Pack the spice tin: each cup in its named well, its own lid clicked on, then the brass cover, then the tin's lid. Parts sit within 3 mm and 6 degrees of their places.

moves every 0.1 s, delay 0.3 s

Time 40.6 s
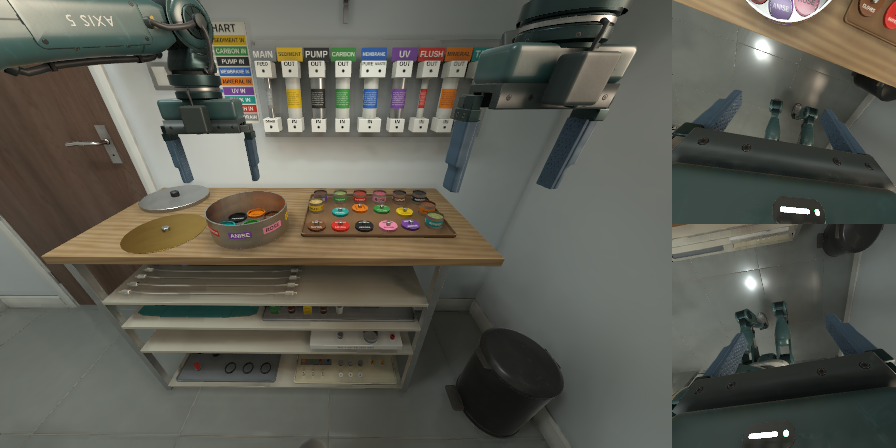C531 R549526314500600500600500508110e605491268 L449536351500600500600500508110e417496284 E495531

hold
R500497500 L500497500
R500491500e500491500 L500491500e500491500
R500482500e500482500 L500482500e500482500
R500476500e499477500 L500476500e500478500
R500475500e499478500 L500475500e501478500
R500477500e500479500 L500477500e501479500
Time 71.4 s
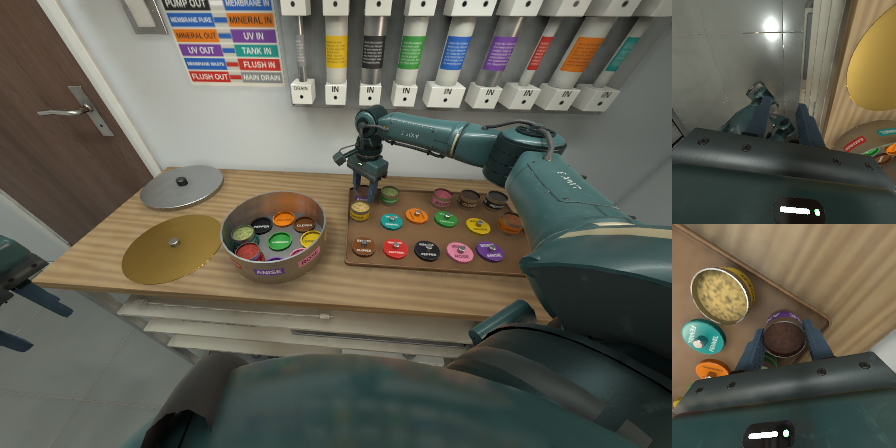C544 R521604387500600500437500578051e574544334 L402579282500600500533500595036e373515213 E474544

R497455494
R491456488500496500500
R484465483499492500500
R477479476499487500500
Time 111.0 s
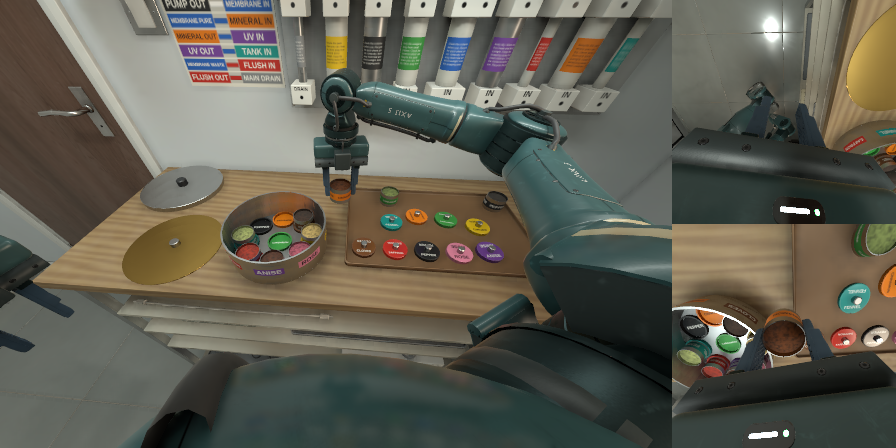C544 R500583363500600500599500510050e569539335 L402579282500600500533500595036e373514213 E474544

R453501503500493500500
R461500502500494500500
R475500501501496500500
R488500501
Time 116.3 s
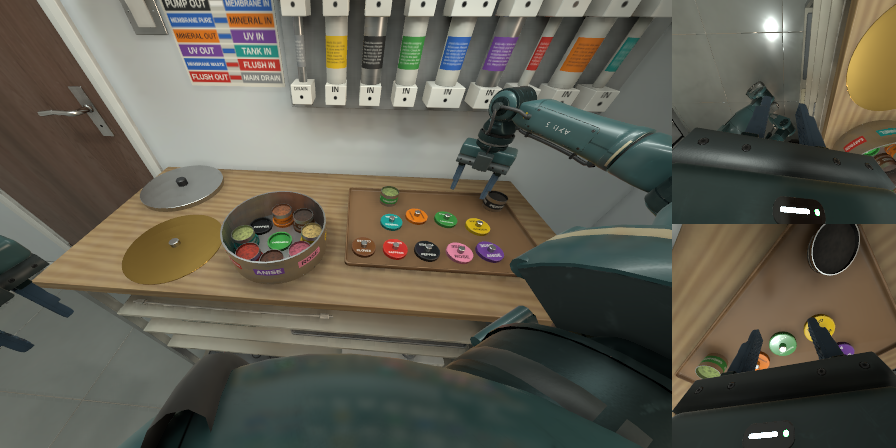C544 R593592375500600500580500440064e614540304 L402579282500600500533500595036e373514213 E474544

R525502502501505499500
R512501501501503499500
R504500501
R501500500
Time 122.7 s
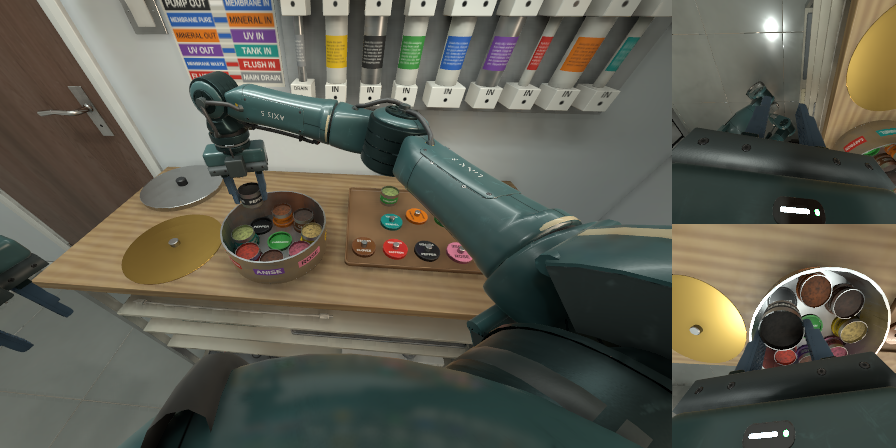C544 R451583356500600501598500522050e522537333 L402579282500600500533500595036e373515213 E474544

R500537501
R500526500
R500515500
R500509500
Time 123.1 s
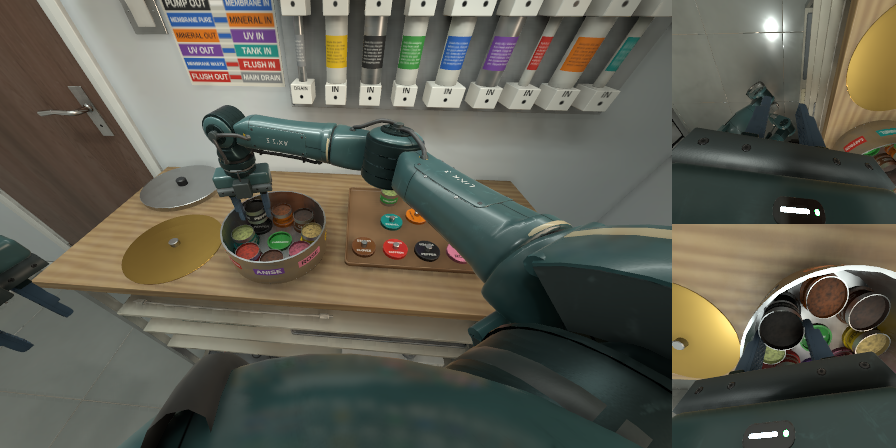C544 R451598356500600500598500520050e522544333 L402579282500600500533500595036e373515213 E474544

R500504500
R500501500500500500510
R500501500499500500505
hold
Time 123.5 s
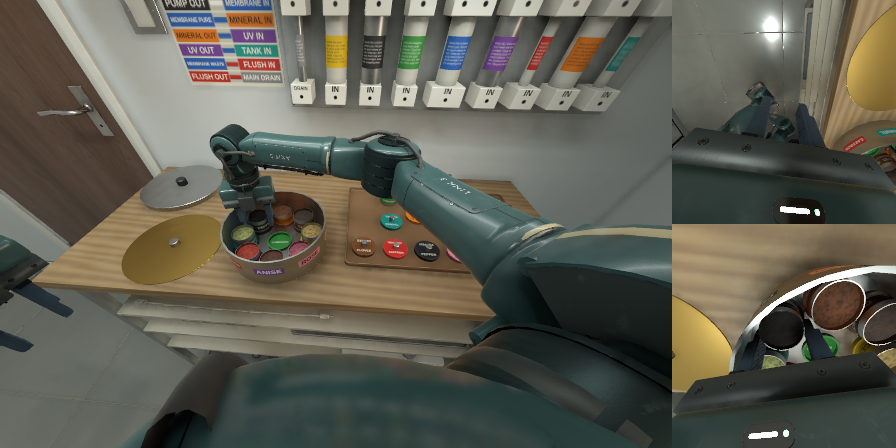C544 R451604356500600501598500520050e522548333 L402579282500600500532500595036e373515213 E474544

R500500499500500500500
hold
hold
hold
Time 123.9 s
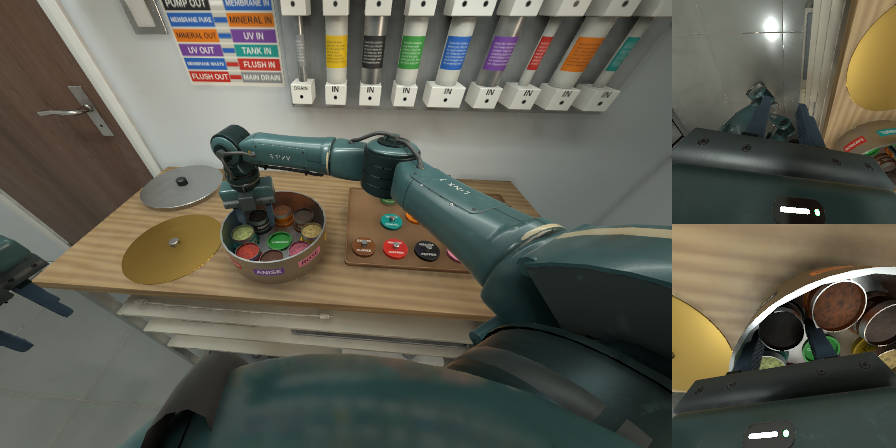C544 R451605356500600500598500520055e522548333 L402579282500600500533500595036e373515213 E474544

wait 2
R500492500
R500482500
R500468500
R502459501
R513461505500501500500
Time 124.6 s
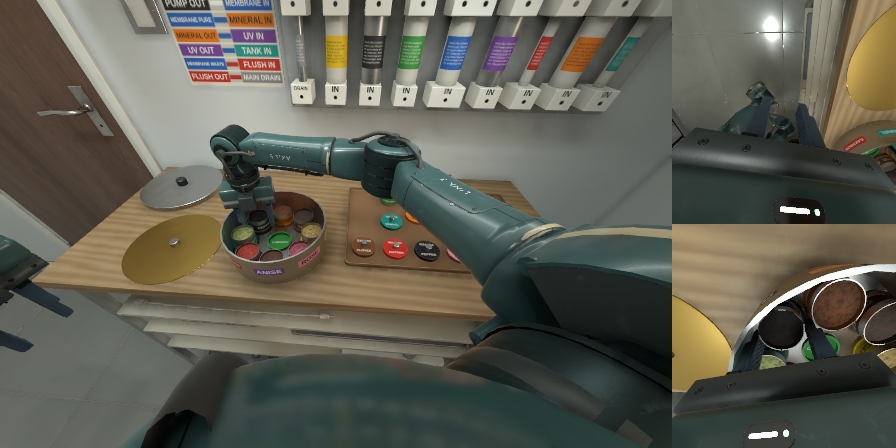C544 R451603355500600500598500520055e522547333 L402579282500600500533500595036e373515213 E474544

R526469509500502500509
R539483513500503500500
R546494515500504500500
R550500517500504499500
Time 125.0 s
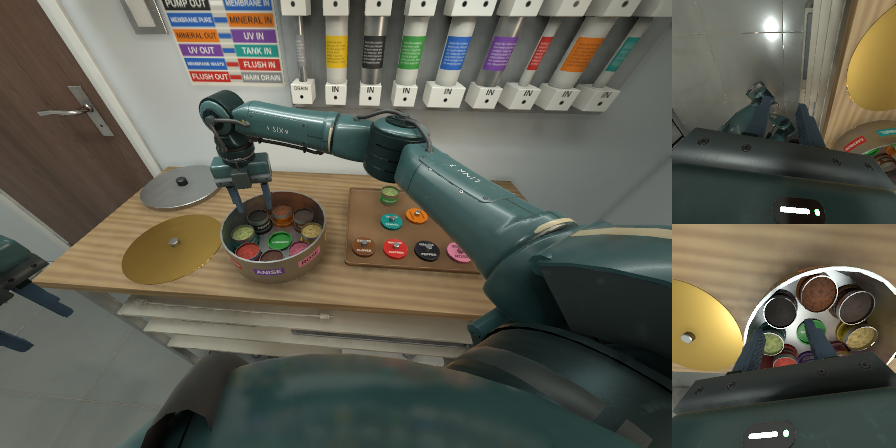C544 R453588356500600500598500520055e524540334 L402579282500600500533500595036e373515213 E474544

R550501517499504499500
R549501517499504500500
R549501516500504500500
R549502516500504500500
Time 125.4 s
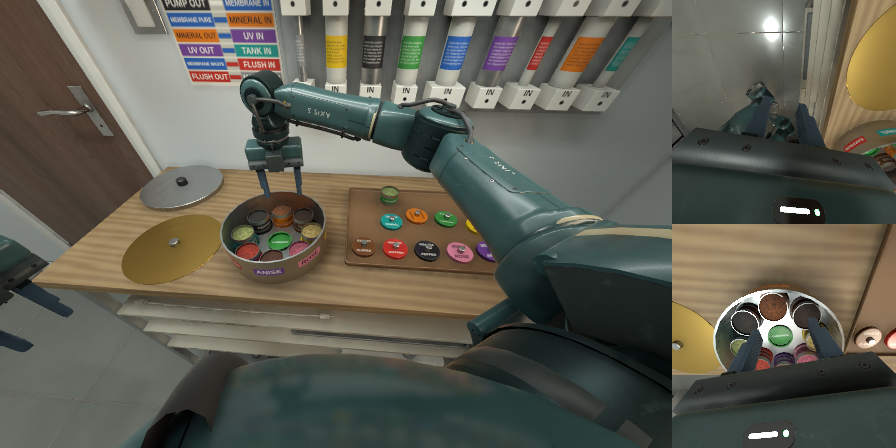C544 R471584363500600501599500515064e542538338 L402579282500600500533500595036e373515213 E474544

R549504517500504500500
R549507517500504499500
R549509517500504499500
R548511516500504500500
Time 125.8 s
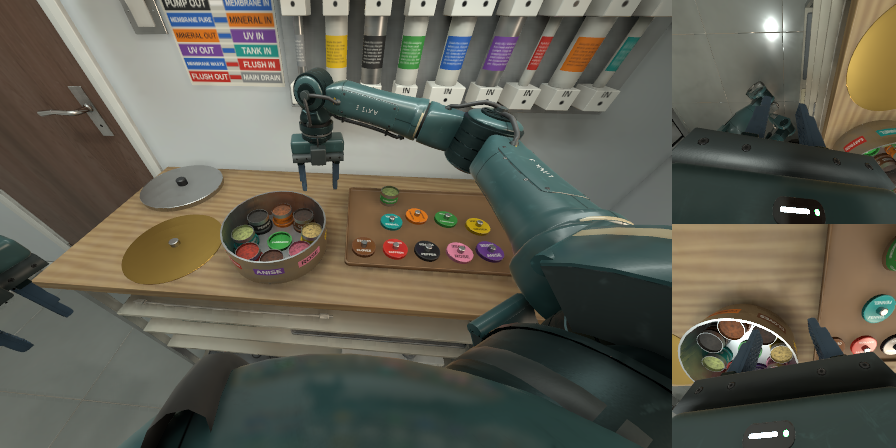C544 R493584370500600500600500509064e560539337 L402579282500600500533500595036e373515213 E474544

R548511516500505500500
R548511516500505500500
R547511516500504500500
R540510514500503500500
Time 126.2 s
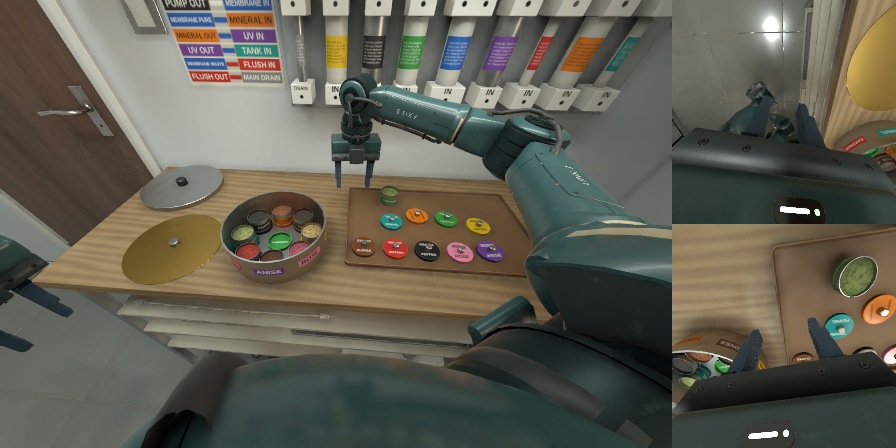C544 R514588377500600500600500503064e575541333 L402579282500600500533500595036e373515213 E474544

R531507511500503500500
R521505507
R511502504
hold
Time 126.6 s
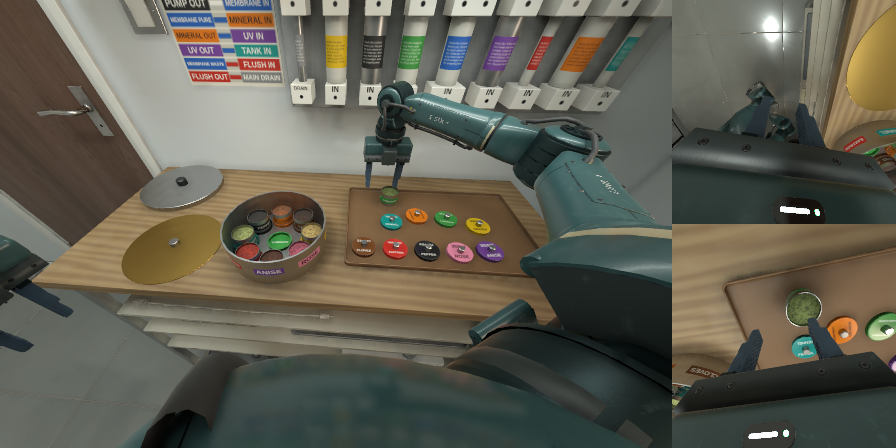C544 R534592383500600500600500497064e585543329 L402579282500600500533500595036e373515213 E474544

R500500500
hold
hold
R501507500
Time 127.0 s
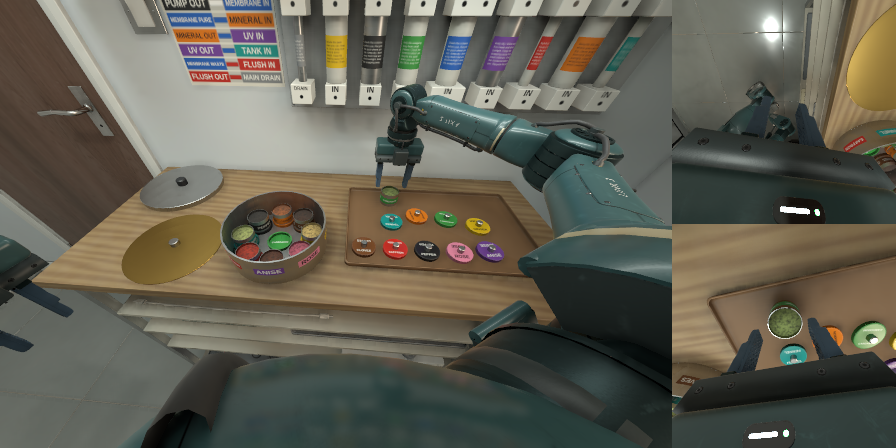C544 R540594385500600500600500495064e588543328 L402579282500600500532500595036e373515213 E474544

R502514501
R502521500
R500523500
R500518500
R500510500
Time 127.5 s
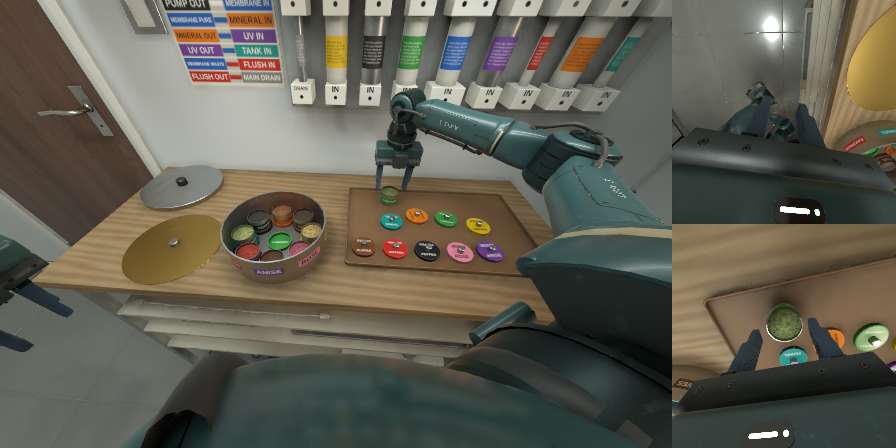C544 R540597386500600500600500495064e588544327 L402579282500600500533500595036e373515213 E474544

hold
R500501500
R500500500500500500477
hold
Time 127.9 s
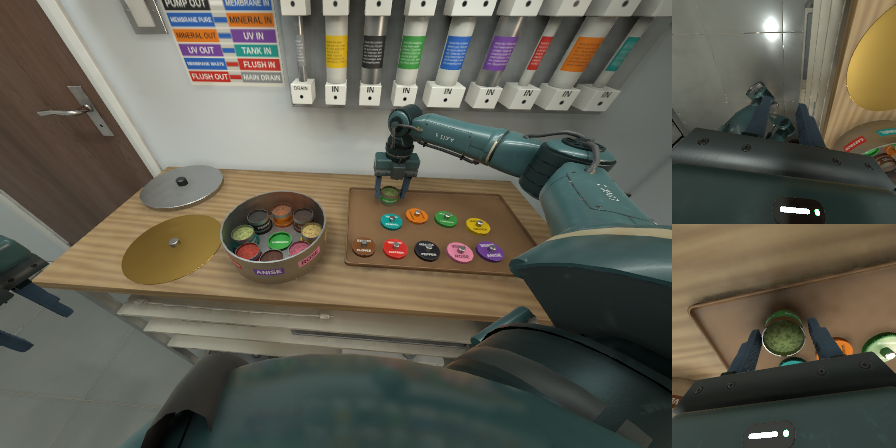C544 R540604385500600500600500495064e588547327 L402579282500600500533500595036e373515213 E474544

hold
hold
hold
hold
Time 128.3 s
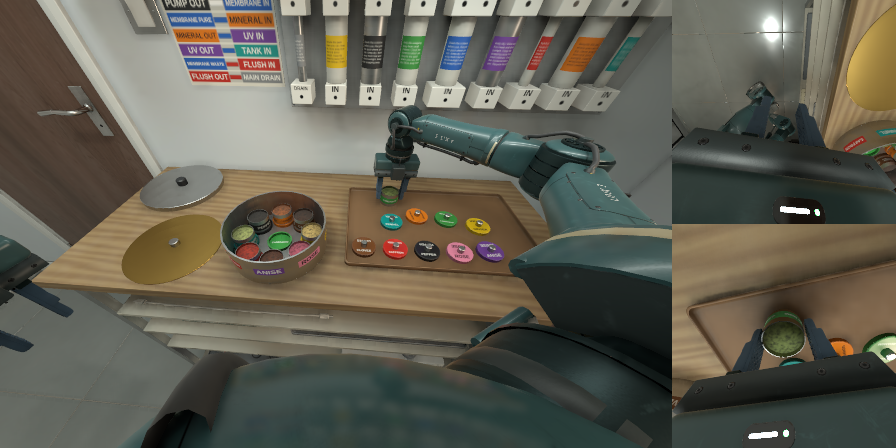C544 R540604385500600500600500495052e588547327 L402579282500600500533500595036e373515213 E474544

R500492500
R499482500
R499468500
R497457498e498482503
R488456493
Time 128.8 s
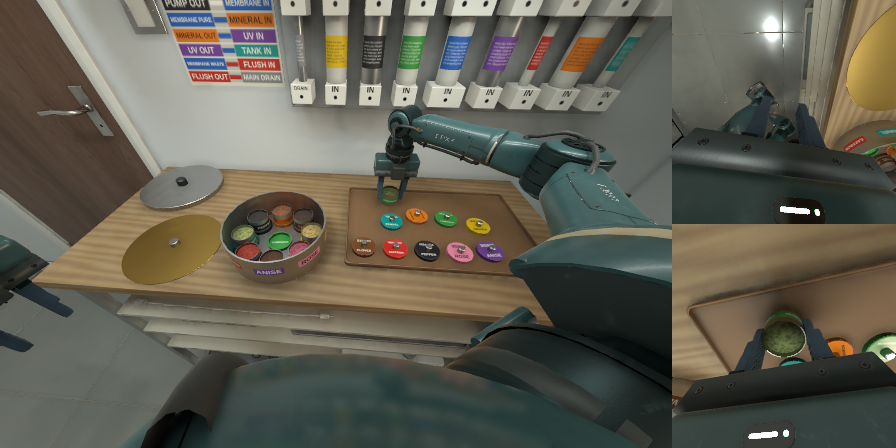C544 R540603385500600500600500495051e588546327 L402579282500600500533500595036e373515213 E474544

R475462486
R464478480
R457492477
R453500475
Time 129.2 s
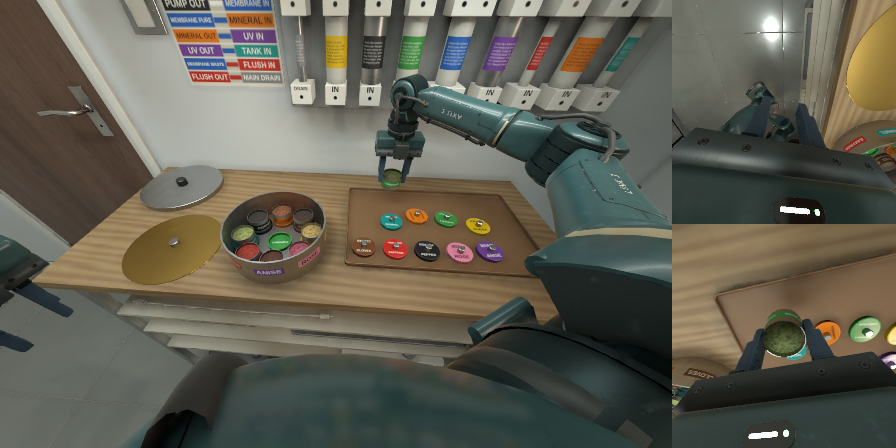C544 R538587384500600500600500495051e587540328 L402579282500600500532500595036e373515213 E474544

R453502474
R453502474500499500500
R454501475
R454501475
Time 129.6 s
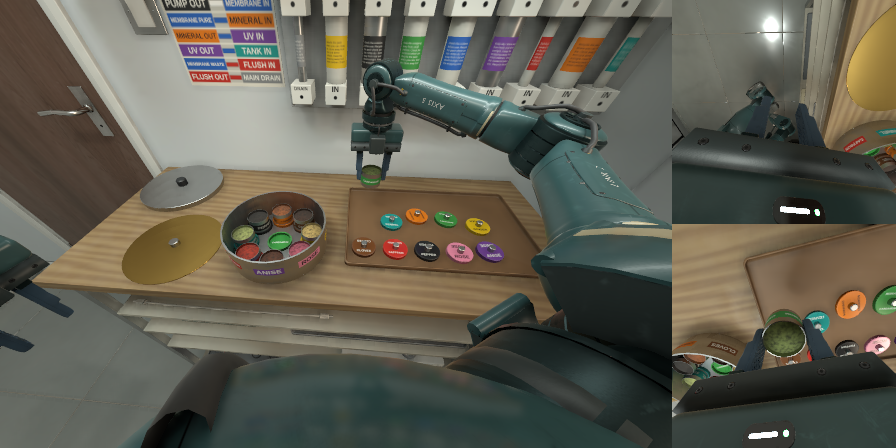C544 R520581375500600500600500495051e581539331 L402579282500600500533500595036e373515213 E474544

R453502475
R453502475
R454501474
R454501474500499500500
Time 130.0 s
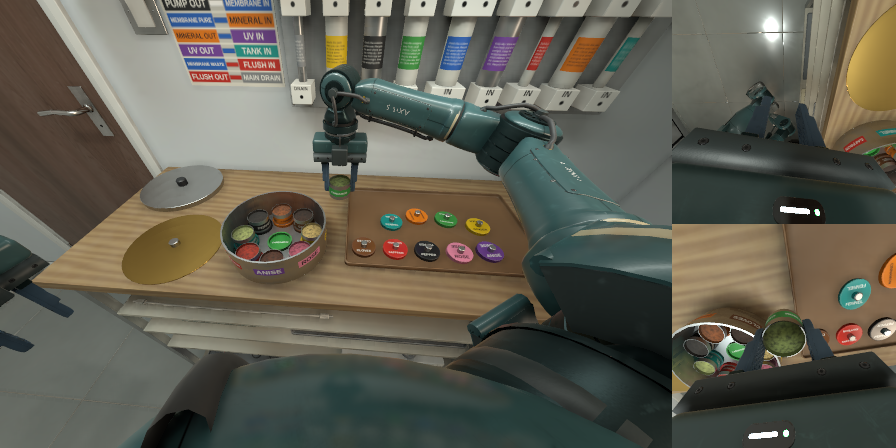C544 R500582364500600500600500496051e569540336 L402579282500600500533500595036e373515213 E474544

R455501476
R460501479e465496499 Le500501500
R468501483
R480500489
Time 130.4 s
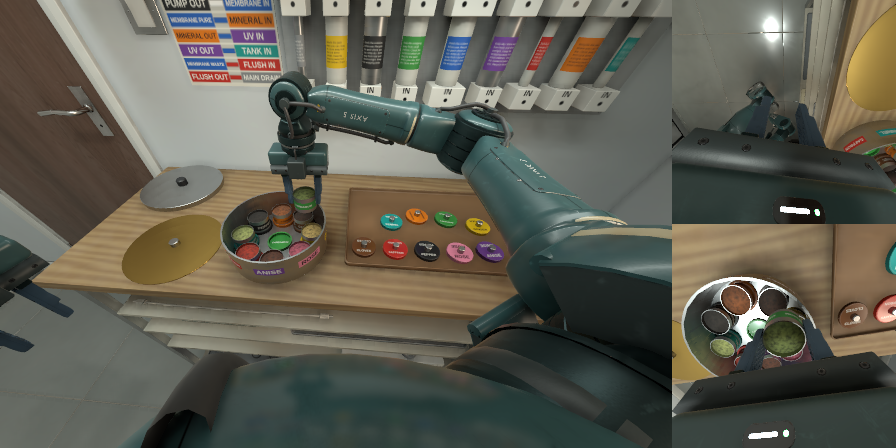C544 R480583353501600500600499496051e552540338 L402579282500600500533500595036e373515213 E474544

R491500495
R497500498
hold
hold
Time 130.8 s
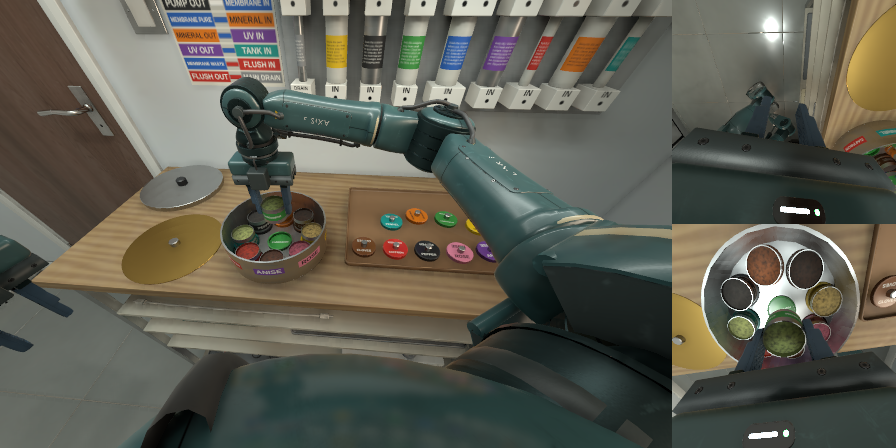C544 R466583345501600500600499497051e540538337 L402579282500600500533500595036e373515213 E474544

hold
hold
hold
R501500501
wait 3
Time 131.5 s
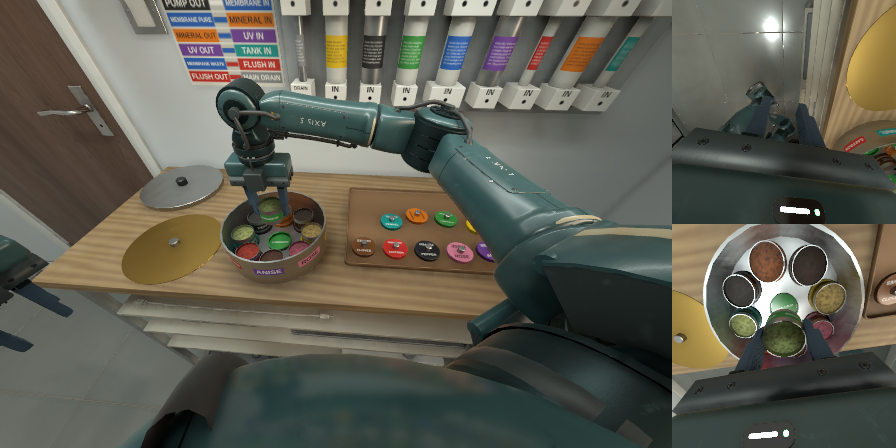C544 R465583345500600500600500497051e539539337 L402579282500600500533500595036e373515213 E474544

R499509499
R499519499
R499533499
R499540500
R500537500
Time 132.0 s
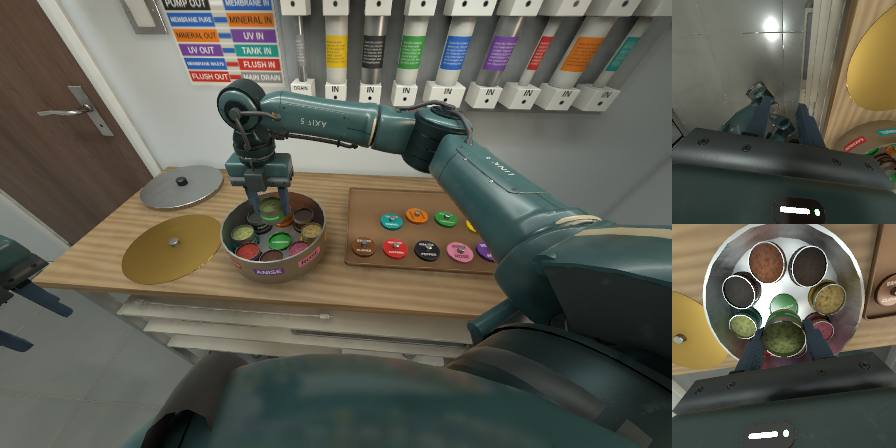C544 R465584345500600500600500496051e539539337 L402579282500600500533500595036e373515213 E474544

R500525500
R500515500
R500509500
R500504500
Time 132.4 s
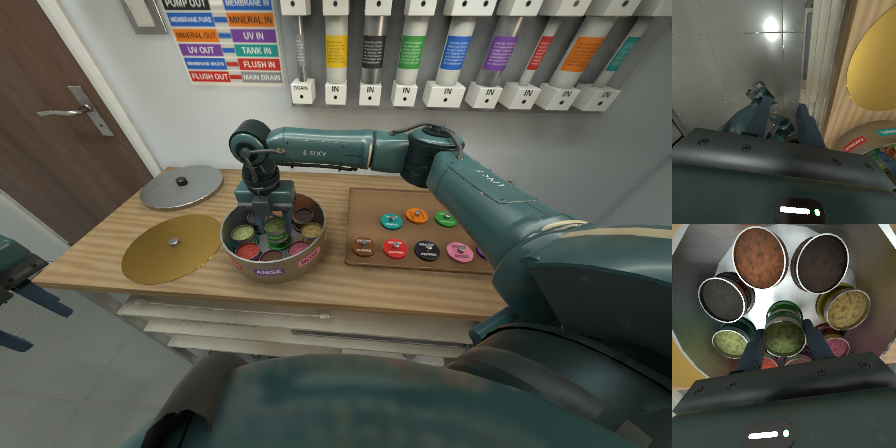C544 R465600344500600500600500497051e539547337 L402579282500600500533500595036e373515213 E474544

R500501500500500500510
R500501500500500500504
hold
hold
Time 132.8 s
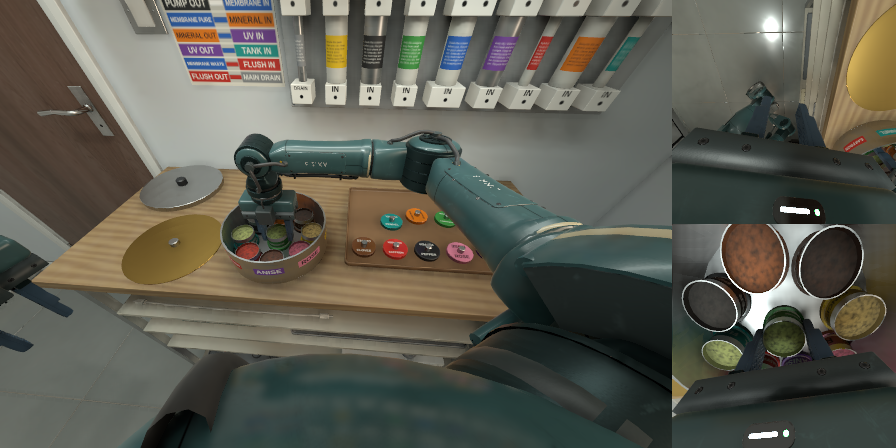C544 R465604345500600500600500497051e540549337 L402579282500600500533500595036e373515213 E474544

hold
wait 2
R500491500
R500481500
R500467500
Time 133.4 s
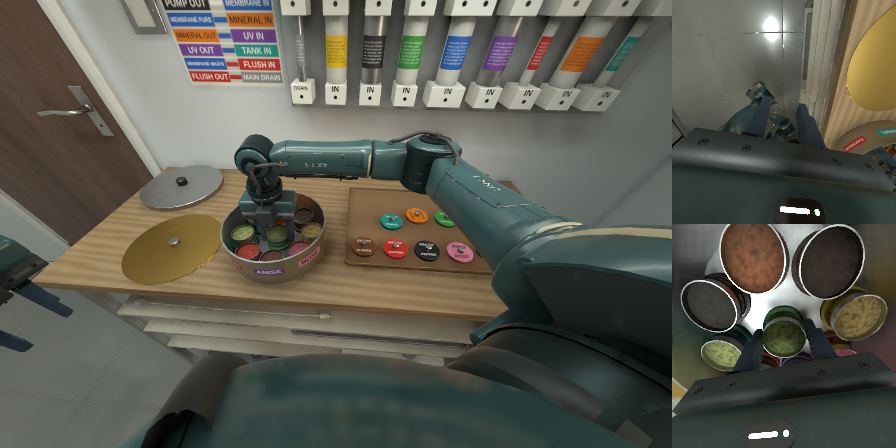C544 R465604344500600500600500497055e540549337 L402579282500600500533500595036e373515213 E474544

R503457500
R517460502
R533472506499501500473
R546487509499502500500
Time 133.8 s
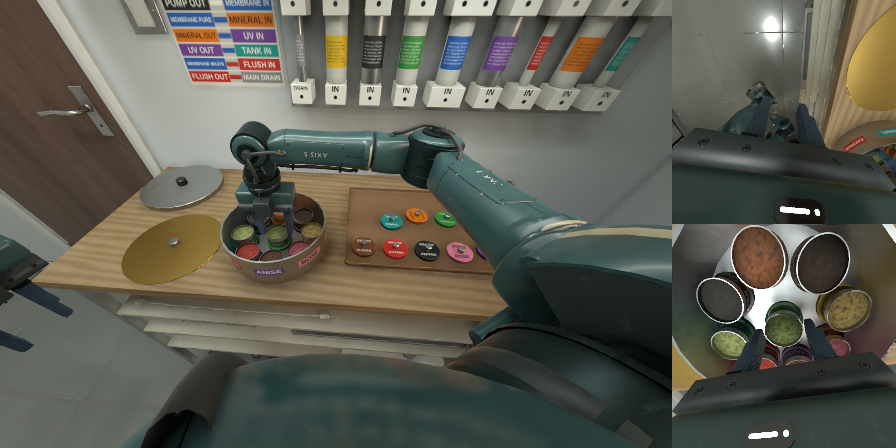C544 R465596345500600501600500497055e540545337 L402579282500600500533500595036e373515213 E474544

R552496510500502500500
R554500509500502499500
R554501509500502499500
R554502510500502500500
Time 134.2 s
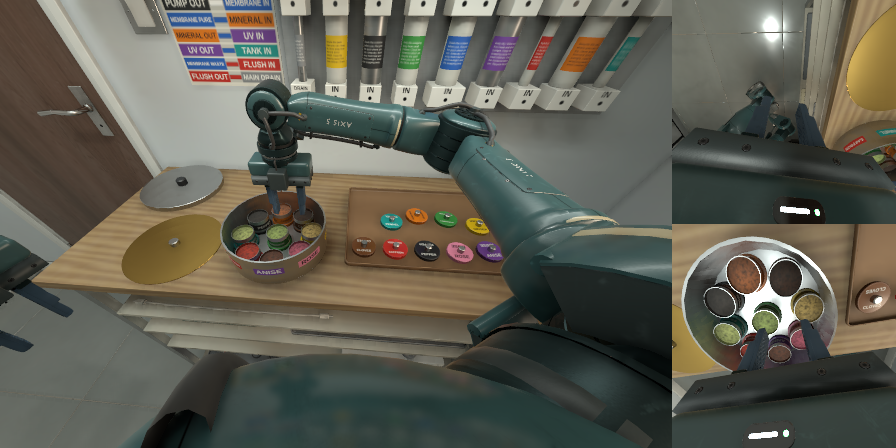C544 R478584347500600500600500495042e551540338 L402579282500600500533500595036e373515213 E474544

R553504510499502500500
R553507510499502499500
R553509510500502499500
R553510509500502500500
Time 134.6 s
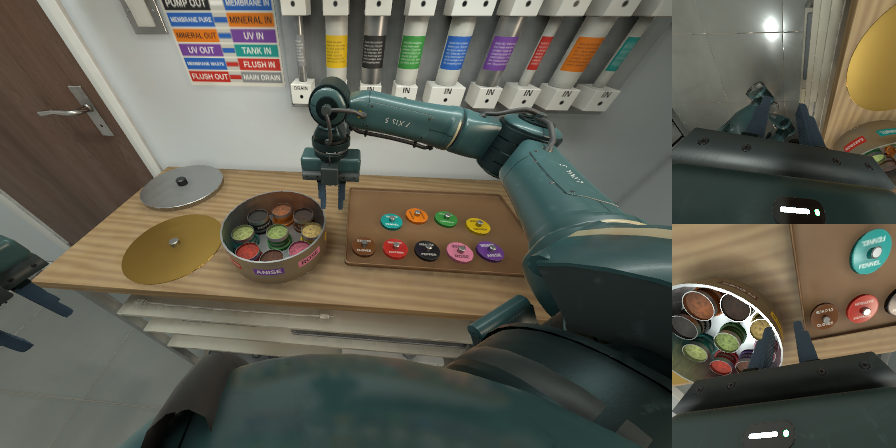C544 R501584351500600501600500492028e574541334 L402579282500600500533500595036e373515213 E474544

R553510509500502500500
R553510510500503500500
R552510510
R553511510500502499500
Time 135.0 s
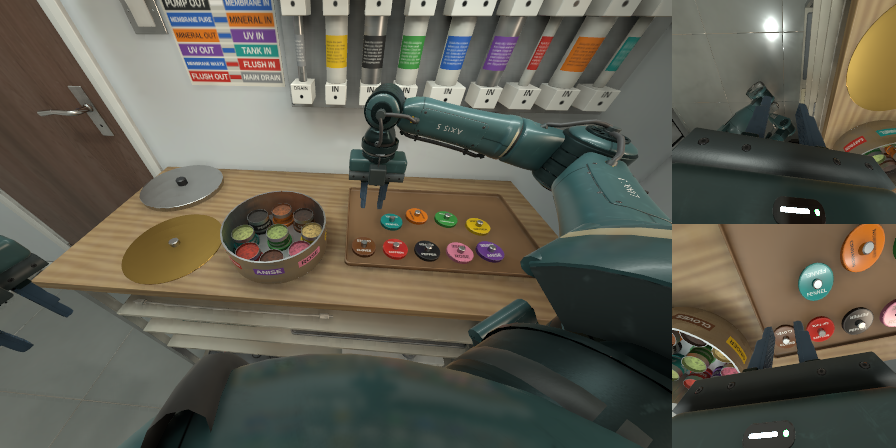C544 R524587355500600500599500489028e593542325 L402579282500600500533500595036e373515213 E474544

R553511510500503499500
R553511510
R552510509500502500500
R546509508500502500500
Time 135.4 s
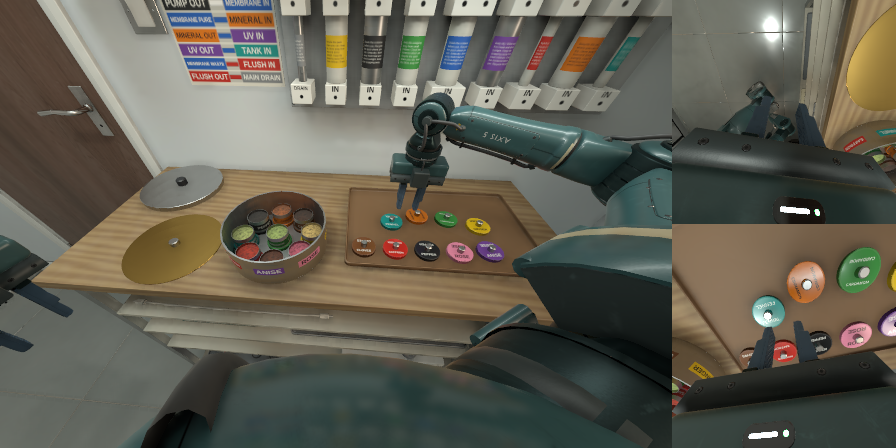C544 R547592359500600500599500486028e606542313 L402579282500600500533500595036e373515213 E474544

R537507507
R524505504500501500500
R512503502
R504501501
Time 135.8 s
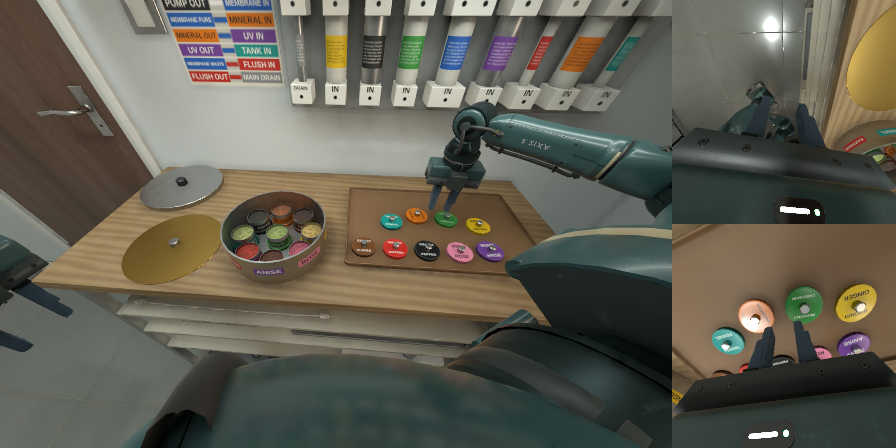C544 R569596363500600500598500483028e614541303 L402579282500600500533500595036e373515213 E474544

hold
hold
hold
hold
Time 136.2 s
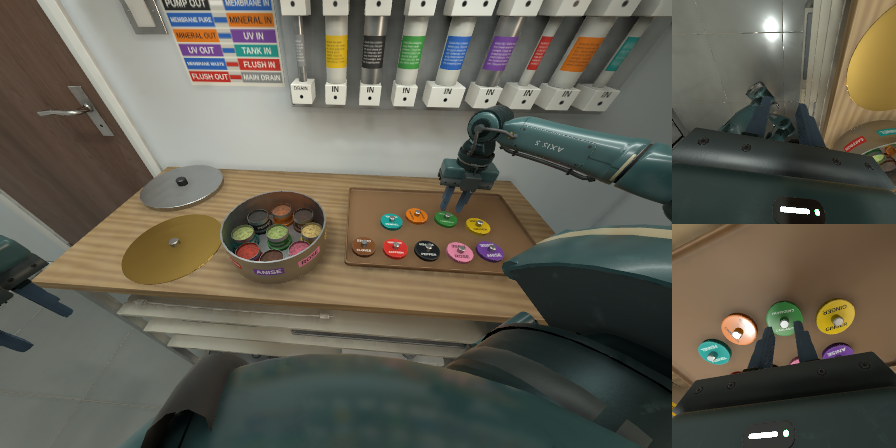C544 R576598364500600500598500482028e616540300 L402579282500600500532500595036e373515213 E474544

hold
R499500500
hold
R499500500
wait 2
R501505499
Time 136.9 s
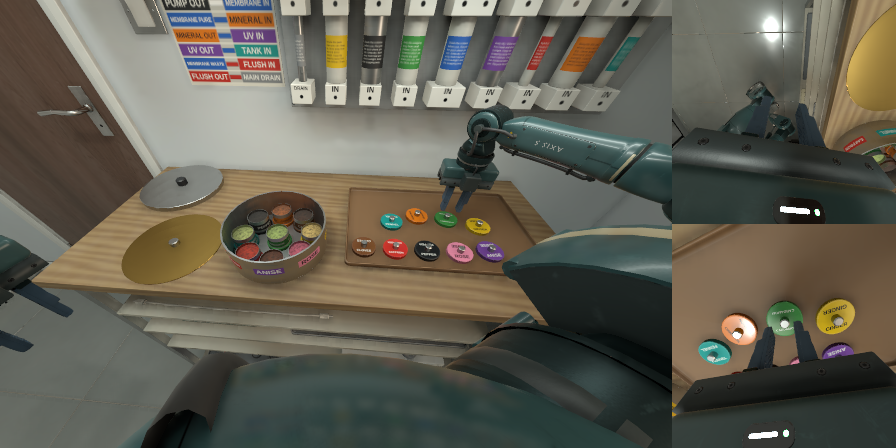C544 R576598364500600500598500482028e616540300 L402579282500600500533500595036e373515213 E474544

R502510499
R502515500
R500516501
R500513500
R500507500
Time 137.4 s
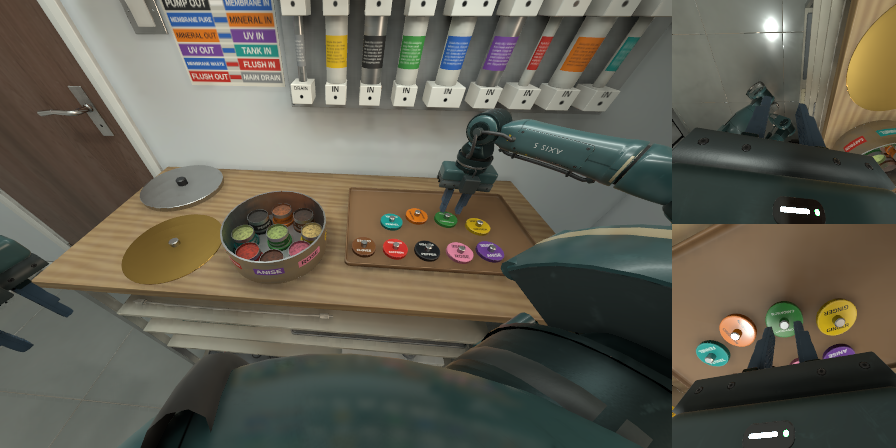C544 R576600364500600500598500482028e616540300 L402579282500600500533500595036e373515213 E474544

R500502500
hold
R500500500500500500480
R500500500
